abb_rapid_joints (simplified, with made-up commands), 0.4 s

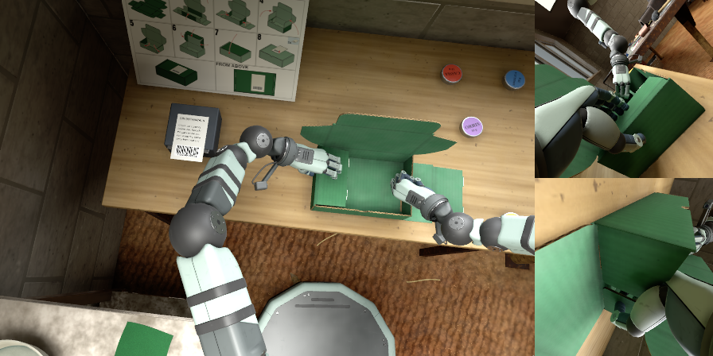R joints 106 28 18 113 -31 36 -139, 526 -133 27, 75 -17 -64, 20 98 -3, 0, tips 12 27 90, 17 39 90, 5 39 53, -8 36 47. L joints 97 24 27 67 -41 -51 -84, 519 78 69, -6 -40 -91, 15 90 -41, 44, tips 13 -12 104, 17 -68 105, 3 -70 105, -11 -69 102. Torso joints 680. Base. Camera 283 216 1040, 22 -1 -97, 1 -100 1
T_ROB_R: MoveAbsJ [105.8,27.9,17.7,113.2,-30.6,36.3,-139.1], v10, fine, tool0;
T_ROB_R: g_MoveTo 0.0;
T_ROB_R: Set_thumb [12.0,27.5,90.5];
T_ROB_R: Set_index [17.0,39.2,89.7];
T_ROB_R: Set_middle [5.3,38.6,53.3];
T_ROB_R: Set_ring [-8.3,36.0,46.8];
T_ROB_L: MoveAbsJ [97.3,23.9,27.4,67.2,-41.2,-50.7,-84.0], v10, fine, tool0;
T_ROB_L: g_MoveTo 43.7;
T_ROB_L: Set_thumb [13.0,-12.3,104.1];
T_ROB_L: Set_index [17.3,-67.6,105.2];
T_ROB_L: Set_middle [3.4,-69.6,105.0];
T_ROB_L: Set_ring [-10.5,-69.0,101.7];
Set_torso [680.4];
Set_base [0.0,0.0,0.0];

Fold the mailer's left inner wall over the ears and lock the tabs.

T_ROB_R: MoveAbsJ [105.4,27.9,17.7,112.9,-30.9,36.3,-139.3], v10, fine, tool0;
T_ROB_R: Set_thumb [15.6,39.5,85.2];
T_ROB_R: Set_index [17.8,33.4,85.6];
T_ROB_R: Set_middle [5.4,37.7,52.6];
T_ROB_L: MoveAbsJ [103.7,17.9,19.4,71.8,-35.6,-44.6,-85.6], v80, fine, tool0;
T_ROB_L: g_MoveTo 33.8;
T_ROB_L: Set_thumb [12.7,-19.7,104.2];
T_ROB_L: Set_index [17.2,-64.1,105.2];
T_ROB_L: Set_middle [3.4,-66.9,105.3];
T_ROB_L: Set_ring [-10.5,-63.2,101.7];
